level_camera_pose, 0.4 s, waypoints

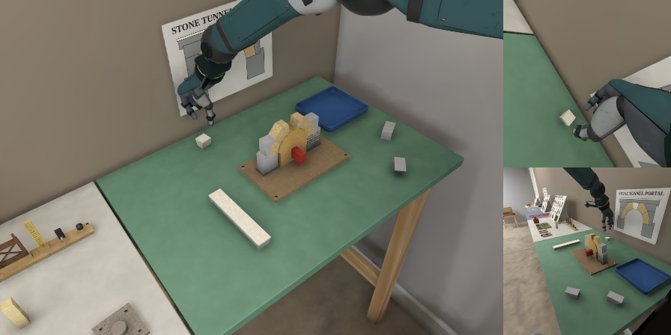R -151 567 782, 13 99 2, -80 10 60, 23, tips 15 20 124, 15 73 125, 7 44 74. Base. Camera 655, -4 69 73, 100 5 0
R462642446513599502420510560023t500500500i500500500m500500500 B500500500

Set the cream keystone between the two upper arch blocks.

R461653446500600500430500571024
